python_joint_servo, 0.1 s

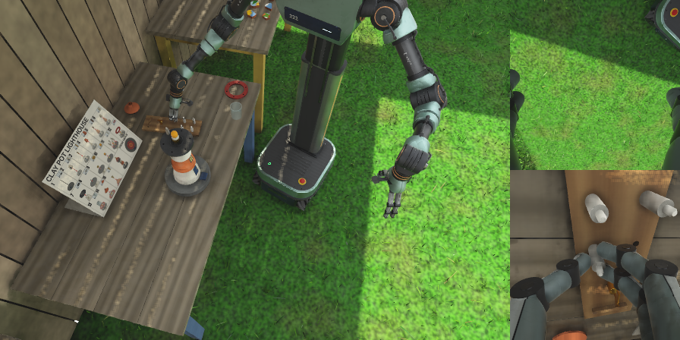R joints 7 28 51 31 -47 -46, 443 -520 42, 25 -11 -96, 87 46 17, 4, tips 0 -12 146, 12 10 147, -12 8 147. L joints 15 50 88 50 -103 33, 466 511 339, 1 -1 -100, -83 -56 0, 126, tips 0 79 143, 12 -78 144, -12 -78 144. Torso joints 881. Base. Camera 1168 414 1444, -42 -26 -87, -54 84 0
right.servo_j([0.129, 0.494, 0.882, 0.533, -0.825, -0.798])
right.gripper.move(0.004)
right.move_thumb(0.000, -0.012, 0.146)
right.move_index(0.012, 0.010, 0.147)
right.move_middle(-0.012, 0.008, 0.147)
left.servo_j([0.259, 0.870, 1.539, 0.876, -1.801, 0.572])
left.gripper.move(0.126)
left.move_thumb(0.000, 0.079, 0.143)
left.move_index(0.012, -0.078, 0.144)
left.move_middle(-0.012, -0.078, 0.144)
torso.move(0.881)
base.move(0.000, 0.000, 0.000)

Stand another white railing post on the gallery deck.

right.servo_j([0.129, 0.493, 0.880, 0.533, -0.824, -0.798])
right.gripper.move(0.000)
right.move_thumb(0.000, -0.004, 0.143)
right.move_index(0.012, 0.005, 0.145)
right.move_middle(-0.012, 0.006, 0.145)
left.move_thumb(0.000, 0.080, 0.143)
left.move_index(0.012, -0.078, 0.145)
left.move_middle(-0.012, -0.077, 0.145)
